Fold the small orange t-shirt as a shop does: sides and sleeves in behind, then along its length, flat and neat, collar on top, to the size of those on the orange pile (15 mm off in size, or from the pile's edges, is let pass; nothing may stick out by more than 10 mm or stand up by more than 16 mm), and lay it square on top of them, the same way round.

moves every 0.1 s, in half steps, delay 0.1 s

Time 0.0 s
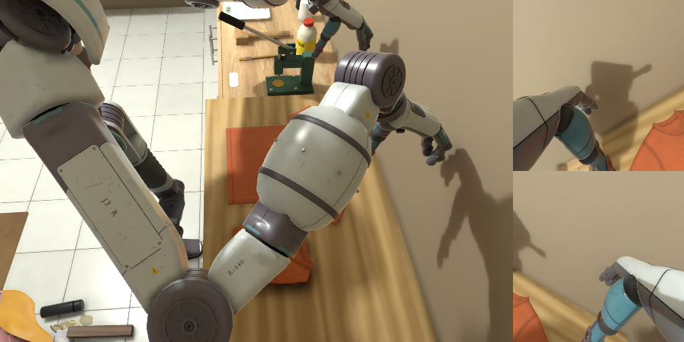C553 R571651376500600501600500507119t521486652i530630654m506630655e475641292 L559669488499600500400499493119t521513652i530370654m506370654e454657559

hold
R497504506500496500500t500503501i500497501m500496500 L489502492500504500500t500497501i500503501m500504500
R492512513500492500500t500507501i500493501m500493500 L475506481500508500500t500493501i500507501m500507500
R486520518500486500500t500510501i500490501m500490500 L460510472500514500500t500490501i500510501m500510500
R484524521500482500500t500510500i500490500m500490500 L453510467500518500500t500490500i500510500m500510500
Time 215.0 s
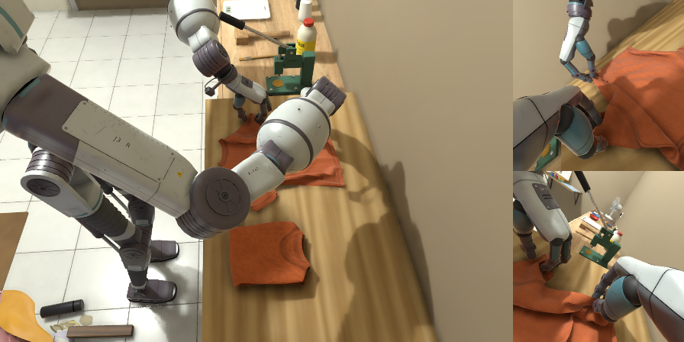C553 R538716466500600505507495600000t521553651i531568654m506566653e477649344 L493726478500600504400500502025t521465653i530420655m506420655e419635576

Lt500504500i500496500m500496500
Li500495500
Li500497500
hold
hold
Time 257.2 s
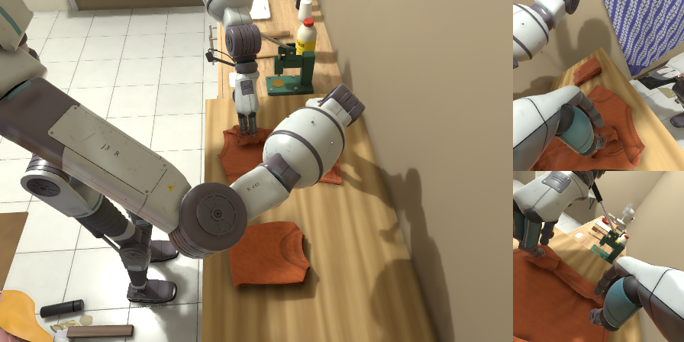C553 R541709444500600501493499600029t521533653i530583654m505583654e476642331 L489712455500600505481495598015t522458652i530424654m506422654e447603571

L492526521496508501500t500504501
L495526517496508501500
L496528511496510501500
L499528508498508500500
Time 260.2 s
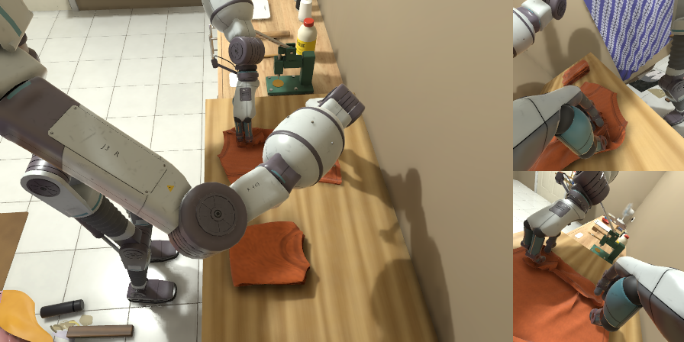C553 R541709444500600501493499600029t521533653i530583654m505583654e476643331 L487725461500600498494502600021t521463653i530421654m505421654e444610572

L501502494t500503500i500493500m501491501
L500504492502500500500t500504500i500493500m500491501
L500504492i500494500m500492501
L499504494502498500500t500505501i500494501m500492501
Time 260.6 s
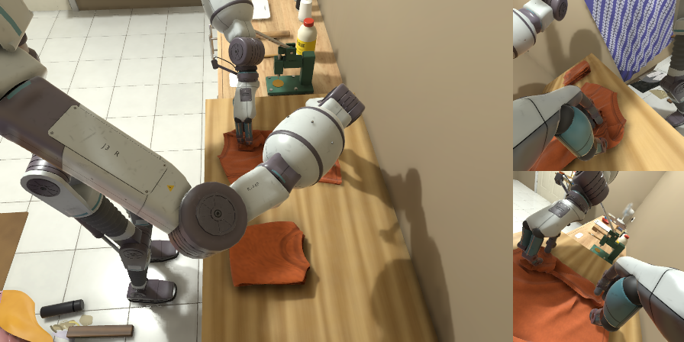C553 R541709444500600501493499600029t521533653i530583654m505583654e476642331 L487725460500600498493502600032t521467653i530415654m506415654e444611571

L499504494t500505501i500494501m500492501
L499504494t500506501i499494501m500492501
R500500500 L501504494t500504500i499495500m500493501
L501504492t500504500i500495500m500493501
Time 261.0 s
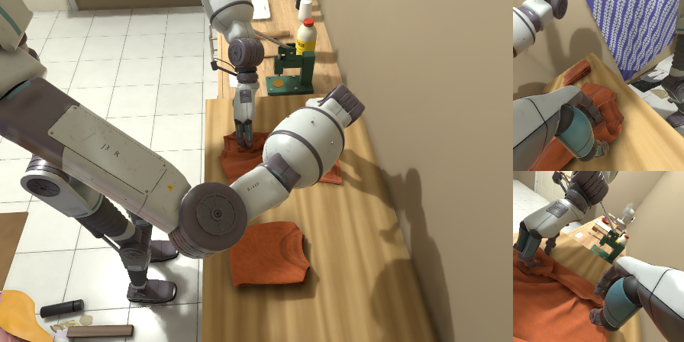C553 R541709444500600501493499600029t521533653i530583654m505583654e476642331 L487725459500600498492502600044t521472654i530408655m506408654e445611570

L500504492502500500500i500497499
L499504494t500504499i500496499m499494500
L499504494
L501504494t500505500i500496500m500493500
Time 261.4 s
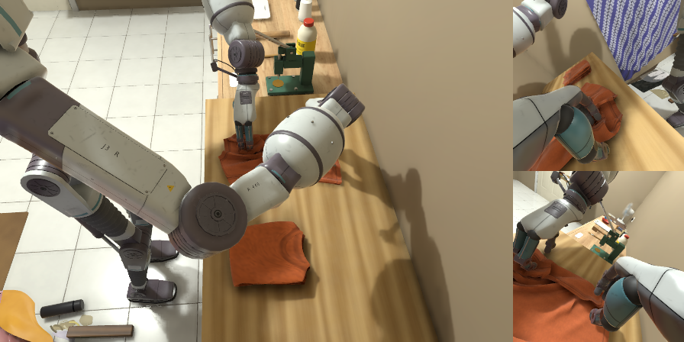C553 R541709444500600501493499600029t521533653i530583654m505583654e476642331 L487725457501600499492501600053t521477653i530403654m506404654e446611570

L501504494502500500500t501504500i500496500
L501504494t501505500i500495500m500493500
L499502494t500504500i500496500m500493501
L499504494502498500500t500505500i500496500m500493501
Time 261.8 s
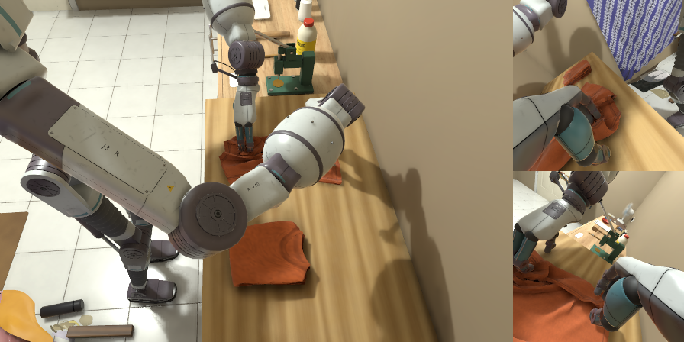C553 R541709444500600501493499600029t521533653i530583654m505583654e476642331 L488725456501600499492501600063t521482653i530398654m506398654e447611569

L501504494t500504500i500496500m500494501
L501504494t500504500i500496501m500494501
L501504494t500504500i501496501m500494501
L500504492t500504500i501496500m500493500
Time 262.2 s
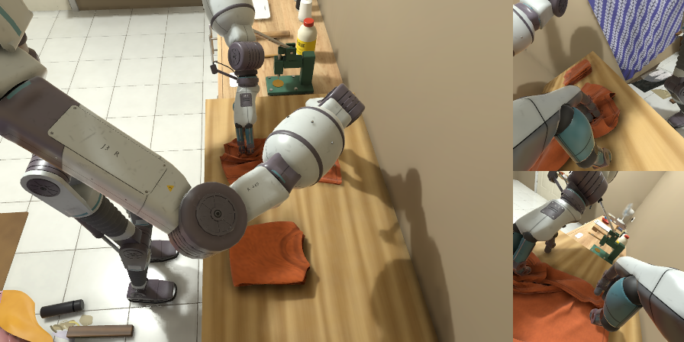C553 R541709444500600501493499600029t521533653i530583654m505583654e476642331 L488725455501600499491501600074t521487653i530393654m506393654e448611568

L500504492t500504500m500494500
L501504494t500504500i500496500m500494501
L501504494t500504500i500497500m500494501
L501504494t500505500i500496500m500494501
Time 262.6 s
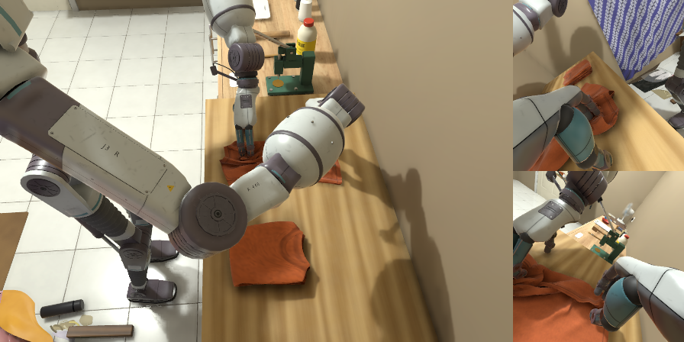C553 R541709444500600501493499600029t521533653i530583654m505583654e476643331 L488725453501600499491501600083t521492653i530388654m506388654e448611567

L499504494504498503500m500495500
L501504494t500504500i499496500m500494500
L501506494502500500500t500504500i499496500m500494500
L501506494t500505500i499496500m500494500
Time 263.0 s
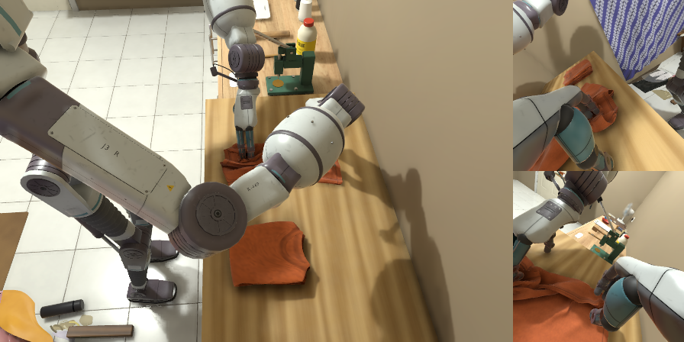C553 R541709444500600501493499600029t521533653i530583654m505583654e476642331 L488725452500600500490500600093t521497653i530384655m506383654e449612566

L499504496
Li500499500
Lm500499501
Li500501500
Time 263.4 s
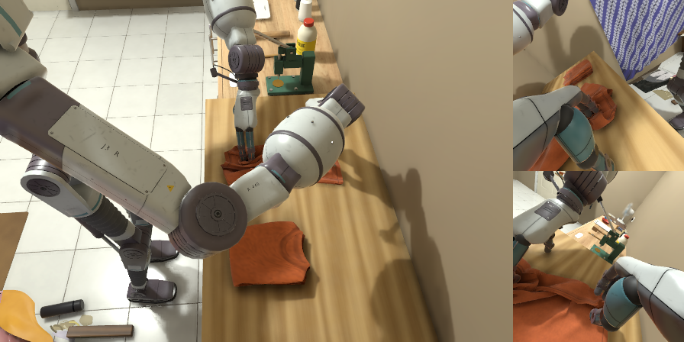C553 R541709444500600501493499600029t521533653i530583654m505583654e476643331 L488725451500600499490501600102t521502653i529380654m506379655e450612566

Li501502500m500500501
Li501502500m500501500
Li500502500m500501500
L500504500i500502500m500501500
L500502502504500501500t500501500i500501500
L499500506510500502500
L498500510512500502500
L500502512512500502500
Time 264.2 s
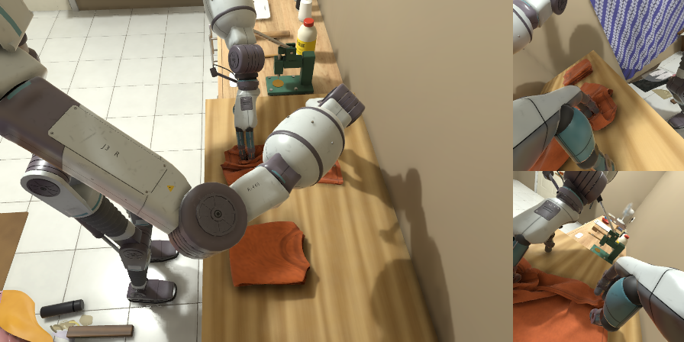C553 R541709444500600501493499600029t521533653i530583654m505583654e476642331 L488725452500600502490498599101t521503653i530382654m506380654e450611566

L498502512512500502500
L497502514512500502500i500500501m500502501
L497502516512500502500m500503501
R500500500 L499500518514500503500
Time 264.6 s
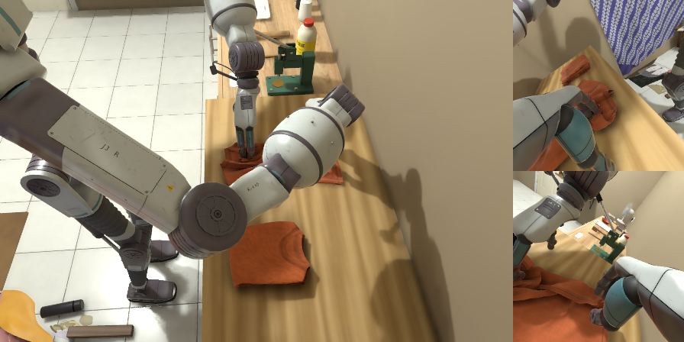C553 R541709444500600501493499600029t521533653i530583654m505583654e476642331 L488724454499600508490492599102t521503653i530381654m506379654e451609565

L498502520512500502500i500501500m500504501
L498504520m500504501
L498504522
L498502524
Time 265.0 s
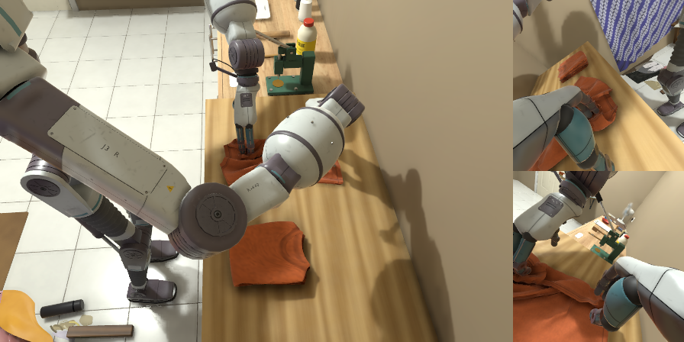C553 R541709444500600501493499600029t521533653i530583654m505583654e476642331 L487723458499599513490487599101t521503653i530382655m506381655e451608566

L496502524
L496502522504500501500m500502500
L498502520
L498502522i500500499
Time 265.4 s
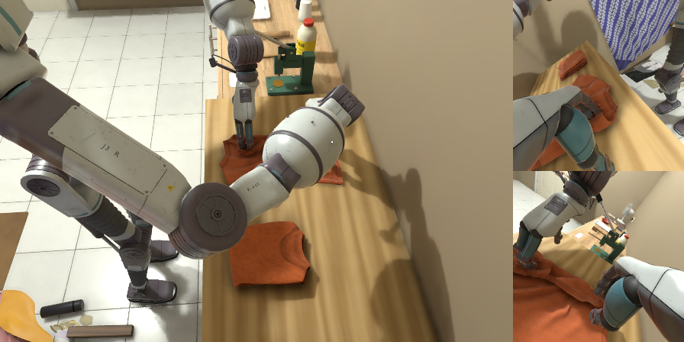C553 R541709444500600501493499600029t521533653i530583654m505583654e476642331 L487723463499599514490486599100t521503653i530382655m506383655e448607569

L498502522m500501500
L498502520m501500500
L497502518i500499500
L497502518
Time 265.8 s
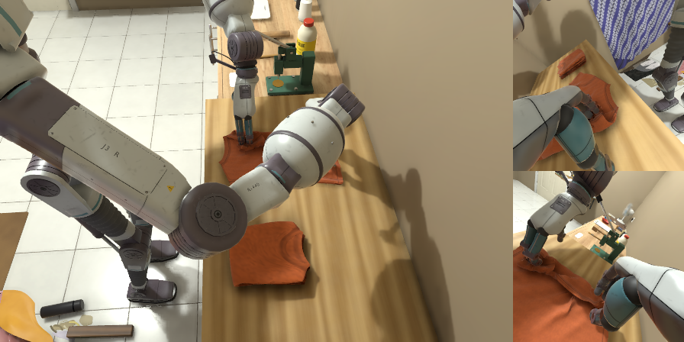C553 R541709444500600501493499600029t521533653i530583654m505583654e476642331 L487722467499599514490486598100t521503653i530382654m506383655e445606571

L499502518
L499502518m499500500
L499502516
L498502512m499500500
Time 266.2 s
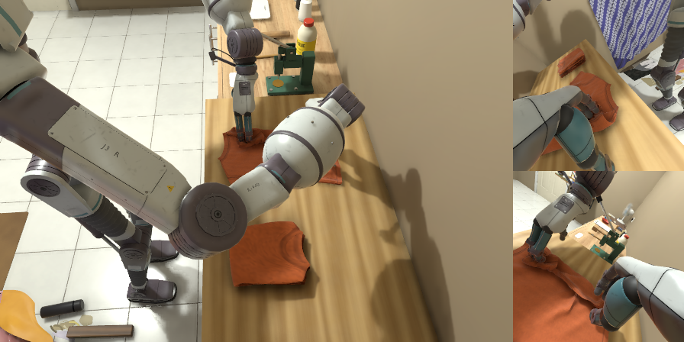C553 R541709444500600501493499600029t521533653i530583654m505583654e476642331 L486722470499599515490485598101t521503653i530381654m506382655e443605573

L498502510
hold
hold
hold
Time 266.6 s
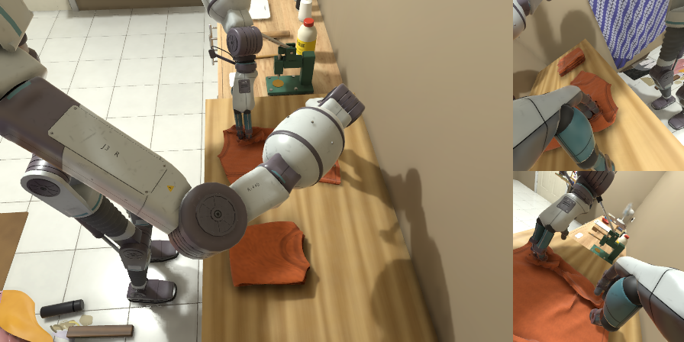C553 R541709444500600501493499600029t521533653i530583654m505583654e476642331 L486722472499599514490485598101t521503653i530381654m505382654e441605574

hold
L500498500t500499500i500501500
L500496500500502500500
hold
L502498500500500500500
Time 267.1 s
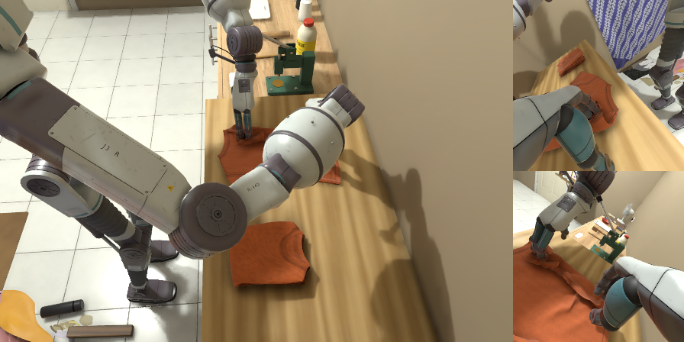C553 R541709444500600501493499600029t521533653i530583654m505583654e476642331 L486722472499599514491486599100t521502653i530382654m505382654e441605575

L501498496m501501500
L501500492
L502502488
L503500486
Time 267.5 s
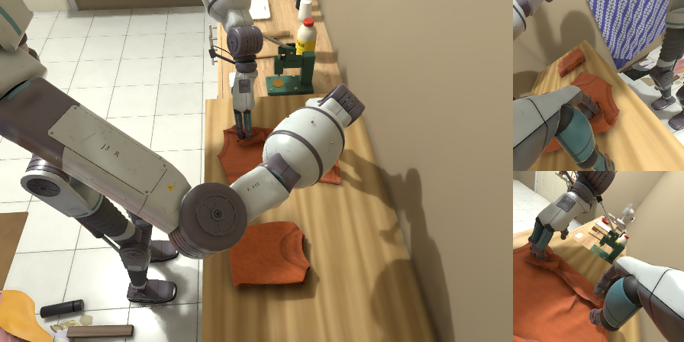C553 R541709444500600501493499600029t521533653i530583654m505583654e476642331 L486722471499599514491486599099t521502653i530382654m506383654e442605574

L501500486m499499500
L501500486
L501500484
L501500484
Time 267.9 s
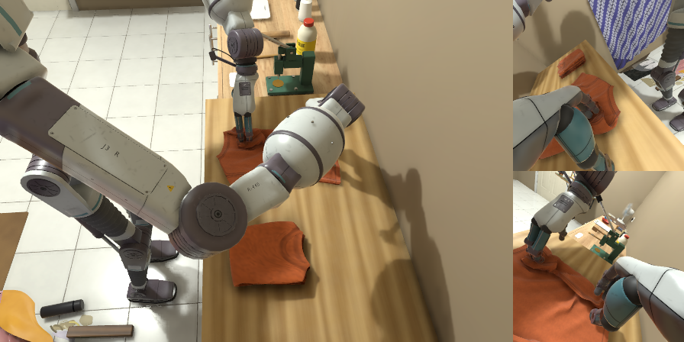C553 R541709444500600501493499600029t521533653i530583654m505583654e476642331 L486722468499599515491485599099t521502653i530382654m505382654e444606573

L501502484
L503502484
L503500486
L500500488
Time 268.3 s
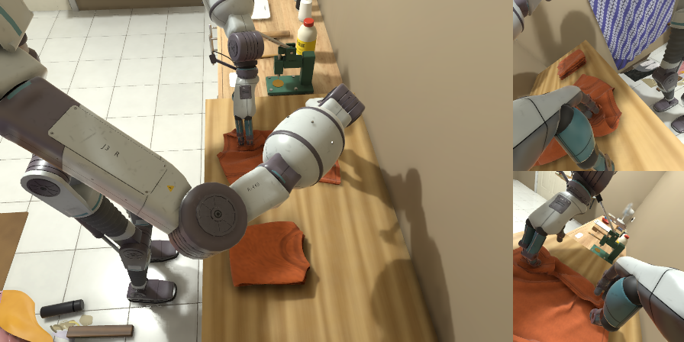C553 R541709444500600501493499600029t521533653i530583654m505583654e476642331 L487722465499599515491485599099t521502653i530382654m505382654e446607571

L500502488
L502502490
L501500494
hold
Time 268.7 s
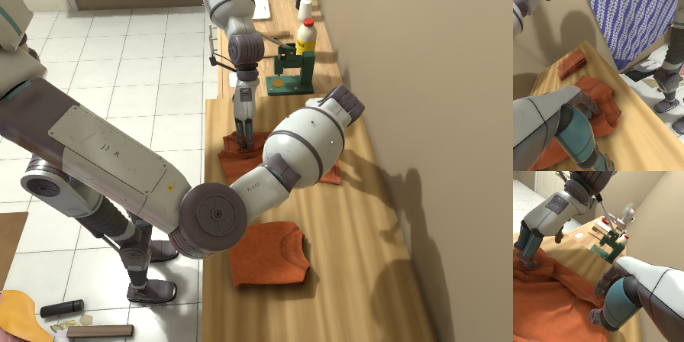C553 R541709444500600501493499600029t521533653i530583654m505583654e476642331 L487722463499599514491485599099t521502653i530382654m505382654e448607569

Lm501500500
hold
Le504492499
Le516478493
Le525466488
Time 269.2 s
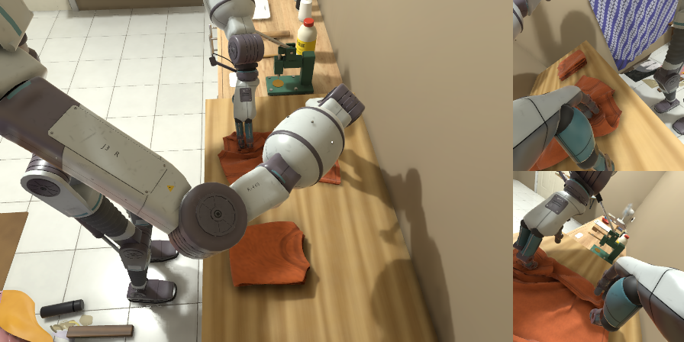C553 R541709444500600501493499600029t521533653i530583654m505583654e476642331 L487722463499599514491486599099t521502653i530382654m506382654e448607569

Lm499500500e529460485
Le530458481
Le528458479
Le526462480
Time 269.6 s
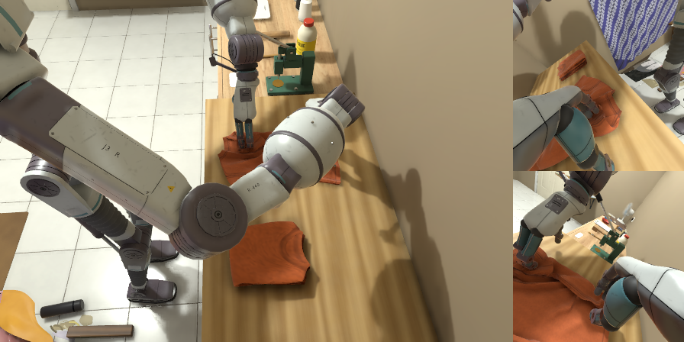C553 R541709444500600501493499600029t521533653i530583654m505583654e476643331 L487722463499599514491486599099t521502653i530382654m506382654e454599566

hold
hold
hold
Lm501500500
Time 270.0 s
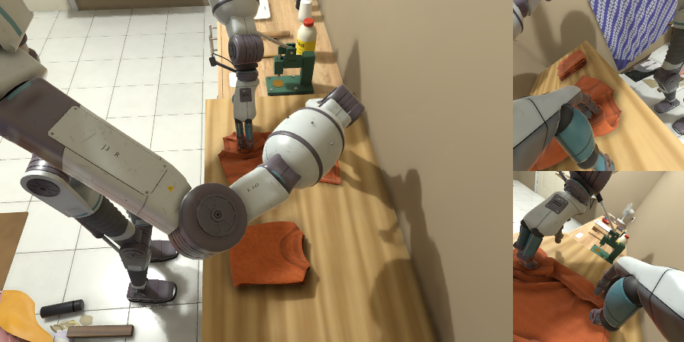C553 R541709444500600501493499600029t521533653i530583654m505583654e476643331 L487722462499599514491486599099t521502653i530382654m505382654e457594564

hold
hold
hold
L500500498502502500500t500497500i500504500m500503500
L499502494502506500500t500495501i500504501m500501500e503510496
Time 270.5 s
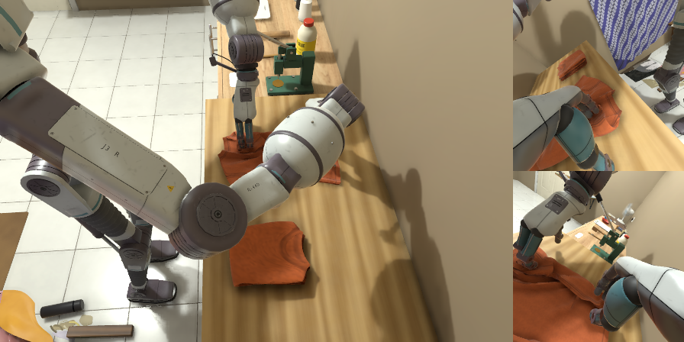C553 R541709444500600501493499600029t521533653i530583654m505583654e476642331 L487722462499599515491485598099t521502653i530382654m506382654e457594564

L500502492t501486501i500510501m500505500e498518500
L501502494t500498500i500504500m500503500e493520503
L501500494t500499499i500503499m500505500e493518503
L501500494502500500500t500500499i500501500m500502500e493516503
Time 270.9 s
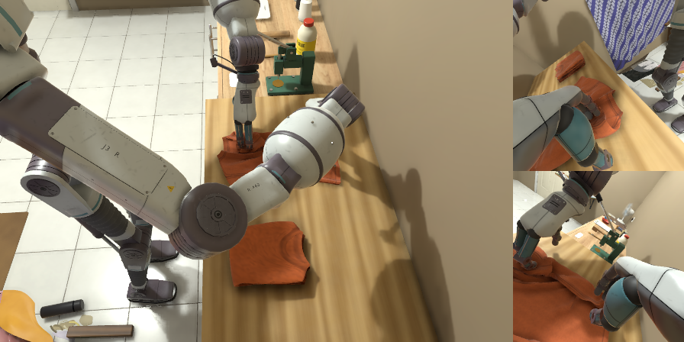C553 R541709444500600501493499600029t521533653i530583654m505583654e476643331 L487722461499599515493485599084t522494654i530390655m506387654e457597563

L501502494t500487500i500508500m500505500
L501500494t500499500i500504500m500502500
L499502494t500499500i500504500m500505500
L501500494t500498500i500503500m500505500
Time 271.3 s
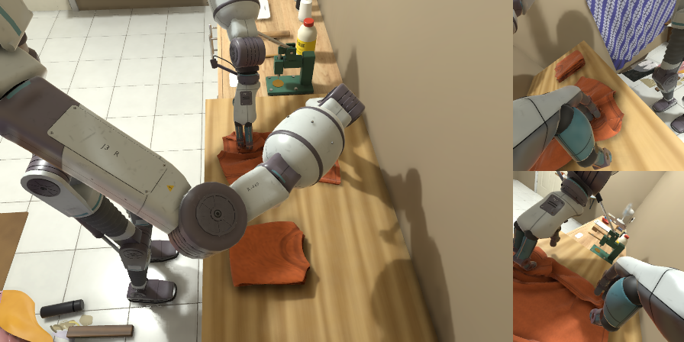C553 R541709444500600501493499600029t521533653i530583654m505583654e476642331 L487722460499599516493484598075t522489653i530396654m506392654e456599563

L501500494502500500500t500496500i500504500m500505500
L501500494t500496500i500504500m500505500
L499502494t500496500i500504500m500505500
L501502494t500496500i500504500m500505500
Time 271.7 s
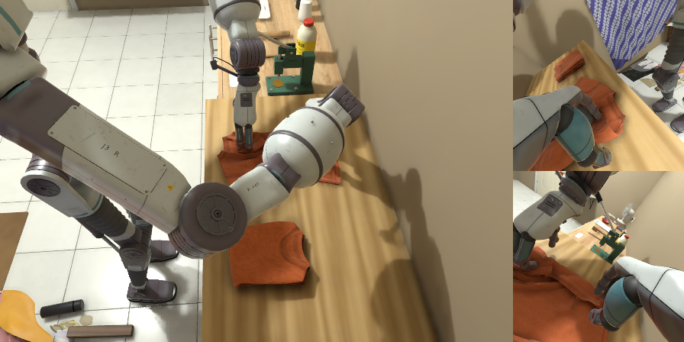C553 R541709444500600501493499600029t521533653i530583654m505583654e476642331 L487722458499599517493483598066t522485653i530400655m506398654e457599562

L501500494502500500500t500496500i500504500m500505500
L501500494t500496500i500504500m500505500
L500500492t500496500i500504500m500505500
L500502492502500500500t500496500i500504500m500505500
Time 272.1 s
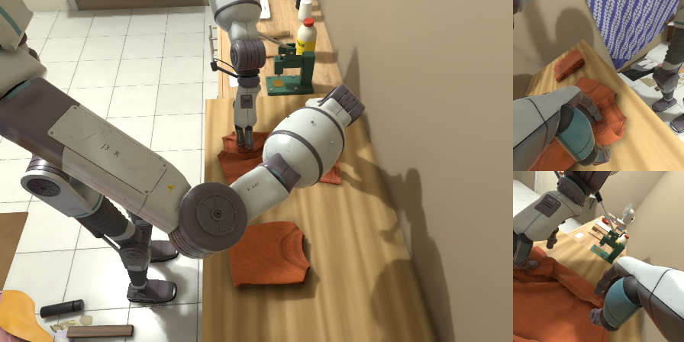C553 R541709444500600501493499600029t521533653i530583654m505583654e476642331 L487722457499598518493482598055t522481653i530405655m506404654e458600561

L501502494t500496500i500504500m500505500
L501500494502500500500t500496500i500504500m499505500
L501500494502500500500t500496500i500504500m499504500
L501500494502500498500t500496500i500504500m500504500
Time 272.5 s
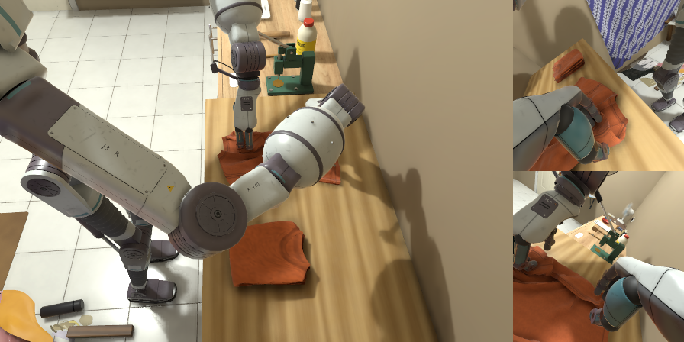C553 R541709444500600501493499600029t521533653i530583654m505583654e476642331 L487723456498598519494481598045t522476653i530411655m506411654e460600559

L499502494502500498500t500496500i500504500m500504500
L500502492504500501500t500495500i500505500m500505500
L501500492t500495500i500504500m500504500
L501500492504500501500t499495500i500504500m500504500
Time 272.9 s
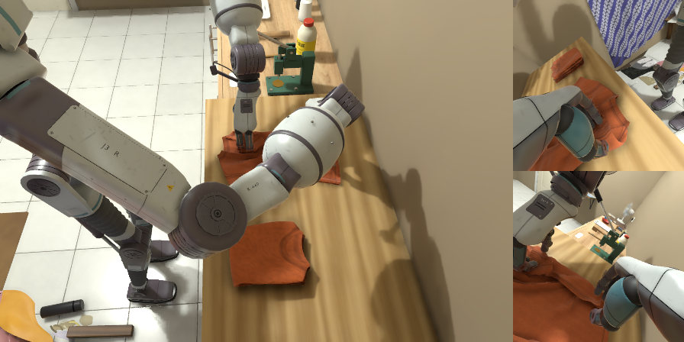C553 R541709444500600501493499600029t521533653i530583654m505583654e476642331 L488723454498598521493479597034t522471653i530417654m506416654e461600558

L501502494t499495500i500504500m500504500
L501502494t500495500
L500502498492500499500t500495499i500503500
L500502502482500499500t501489497i500507498m500504499
